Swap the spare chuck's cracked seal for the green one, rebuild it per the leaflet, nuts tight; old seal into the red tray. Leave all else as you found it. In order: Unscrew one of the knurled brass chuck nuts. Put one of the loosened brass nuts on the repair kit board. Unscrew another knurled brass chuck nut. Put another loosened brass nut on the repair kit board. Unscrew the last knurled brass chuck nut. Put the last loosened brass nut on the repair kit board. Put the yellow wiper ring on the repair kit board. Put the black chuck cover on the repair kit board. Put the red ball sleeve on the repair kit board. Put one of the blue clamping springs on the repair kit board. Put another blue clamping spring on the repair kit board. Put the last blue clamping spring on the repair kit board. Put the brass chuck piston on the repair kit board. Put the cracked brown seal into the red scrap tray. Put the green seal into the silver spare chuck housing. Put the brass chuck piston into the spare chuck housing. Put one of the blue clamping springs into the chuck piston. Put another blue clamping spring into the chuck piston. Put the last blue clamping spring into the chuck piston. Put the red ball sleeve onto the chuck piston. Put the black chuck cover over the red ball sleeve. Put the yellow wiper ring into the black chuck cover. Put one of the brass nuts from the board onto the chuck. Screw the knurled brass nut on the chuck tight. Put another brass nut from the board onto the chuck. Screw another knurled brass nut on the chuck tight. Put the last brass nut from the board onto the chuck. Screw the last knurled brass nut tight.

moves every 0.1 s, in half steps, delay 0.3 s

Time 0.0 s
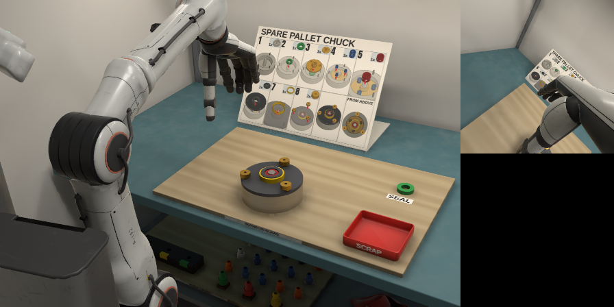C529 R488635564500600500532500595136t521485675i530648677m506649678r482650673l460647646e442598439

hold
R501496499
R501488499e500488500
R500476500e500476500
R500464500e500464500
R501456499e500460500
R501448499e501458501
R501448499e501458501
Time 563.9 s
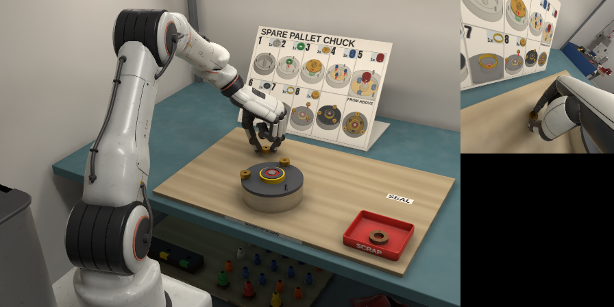C529 R514684592500600500600500492007t522546676i522587678m509562600r486557590l470556580e458575498

hold
Rt501508498m500500496r499501496l500501497
hold
Rm500501497r500502497l500501498
hold
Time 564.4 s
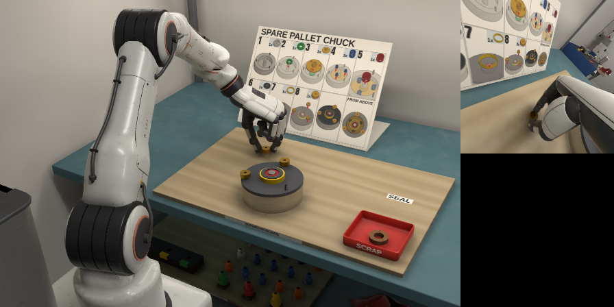C529 R514684592500600500600500492007t521546676i522587678m509562593r486558584l470558575e458575498

Rm500502499r500502499
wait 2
R501488498
R502474496
R502452496
R501436494
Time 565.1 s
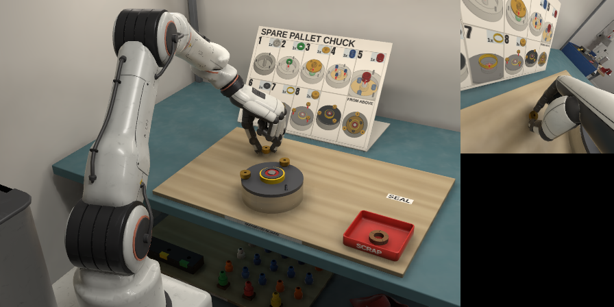C529 R514684592500600500600500492008t521546676i522587678m509564589r486560580l469559572e458575498

R501422478500496500500
R504422456500490500500
R509438430500484500500
R512466408500480500500
R512488399500478500500
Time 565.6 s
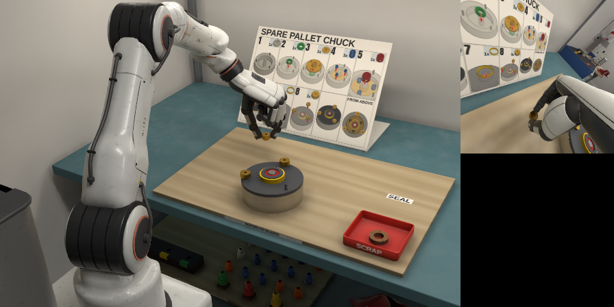C529 R514671590500600500600500493008t521546676i522587678m509564589r486560580l469559572e457570492

R511494397499478502500
R510498398497480501500
R511498397498478499500
R510498396500478500500
R509498400500478500500
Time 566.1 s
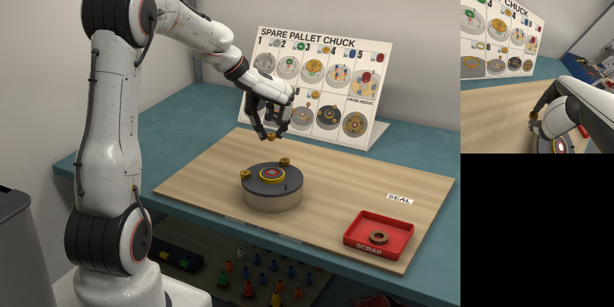C529 R517662567500600501599500512008t521546676i522587678m509564589r486560580l469559572e454555468

R508498411498480499500
R508498424497484501500
R507498433499488502500
R508500440500488500500
R508504445498488499500
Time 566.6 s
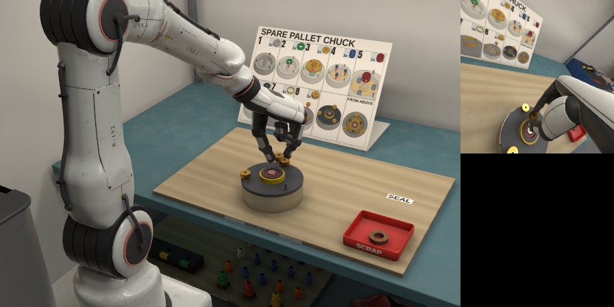C529 R520662541501600501594499533008t521546676i522587678m509564589r486560580l469559572e447549444

R506510448497490501500
R504514463499494502500
R502516480500496500500
R499512493
R499504497
